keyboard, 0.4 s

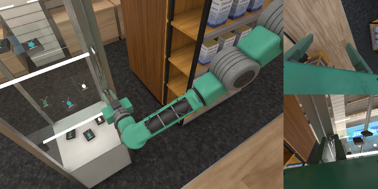R -185 533 477, -51 0 86, -86 1 -51, 21. L 343 335 -64, -11 99 -1, 22 3 98, 104. Base. Camera 1513, -5 76 65, 100 6 0

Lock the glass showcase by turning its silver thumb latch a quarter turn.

R> d11 s18 z44
